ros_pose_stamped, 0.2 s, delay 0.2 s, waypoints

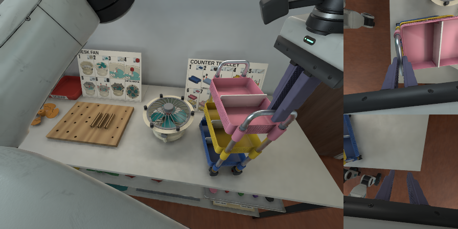R 519 -401 344, 0 0 -100, 18 -98 0, 32. L 412 -105 386, 6 -12 -99, 91 42 0, 11. Base. Head 23 48. Camera 142 31 598, 62 26 -74, 39 -92 0
right_pose: {position: {x: 0.5190, y: -0.4005, z: 0.3439}, orientation: {x: -0.996, y: -0.089, z: -0.002, w: 0.001}}
right_gripper: {position: 0.0325}
left_pose: {position: {x: 0.4122, y: -0.1054, z: 0.3865}, orientation: {x: 0.536, y: 0.842, z: -0.036, w: 0.057}}
left_gripper: {position: 0.0113}
base: {forward: 0.0000, left: 0.0000, turn_left: 0.000}
head: {pan: 0.401, tilt: 0.837}

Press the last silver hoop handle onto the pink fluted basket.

right_pose: {position: {x: 0.5186, y: -0.4018, z: 0.3438}, orientation: {x: -0.996, y: -0.089, z: -0.002, w: 0.002}}
left_pose: {position: {x: 0.4127, y: -0.1054, z: 0.3792}, orientation: {x: 0.532, y: 0.844, z: -0.035, w: 0.056}}
left_gripper: {position: 0.0003}
head: {pan: 0.396, tilt: 0.838}
